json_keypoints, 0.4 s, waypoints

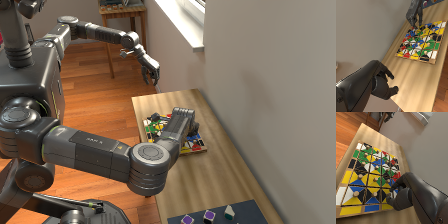R 512 -17 42, 0 0 -100, 46 89 0, 6, tips 15 33 124, 16 62 125, 6 44 64, -10 42 58, -22 41 52. L 448 347 117, 0 0 -100, -82 57 0, 11, tips 15 -28 125, 15 -66 126, 6 -43 74, -10 -40 66, -21 -39 59. Base. Camera 275 -806 781, 17 79 -58, 97 -22 -1
{"right": {"points": [512.1, -16.7, 161.6, 506.0, -28.1, 41.6, 517.6, -5.4, 41.6], "thumb": [14.9, 32.5, 124.1], "index": [15.8, 62.0, 125.4], "middle": [6.1, 44.1, 64.4], "ring": [-10.5, 42.1, 57.8], "little": [-21.5, 40.7, 52.3]}, "left": {"points": [447.9, 347.2, 237.5, 435.2, 356.2, 117.5, 460.8, 338.2, 117.5], "thumb": [14.8, -28.0, 124.6], "index": [15.1, -65.5, 125.8], "middle": [6.2, -43.1, 73.6], "ring": [-9.7, -39.8, 66.2], "little": [-21.3, -39.4, 59.4]}, "base": [0.0, 0.0, 0.000]}

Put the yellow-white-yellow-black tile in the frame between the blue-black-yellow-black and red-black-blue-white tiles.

{"right": {"points": [496.9, -58.8, 198.3, 488.3, -71.5, 78.3, 504.8, -46.7, 78.2], "thumb": [14.8, 29.0, 124.1], "index": [14.8, 64.3, 125.4], "middle": [6.2, 43.5, 69.3], "ring": [-10.4, 40.4, 64.4], "little": [-21.5, 40.2, 54.8]}, "left": {"points": [447.8, 347.2, 237.5, 435.1, 356.1, 117.5, 460.6, 338.3, 117.5], "thumb": [14.9, -27.2, 124.6], "index": [15.0, -65.3, 125.7], "middle": [6.1, -43.3, 73.4], "ring": [-9.7, -40.0, 65.6], "little": [-21.1, -39.4, 59.6]}, "base": [0.1, 0.0, 0.000]}
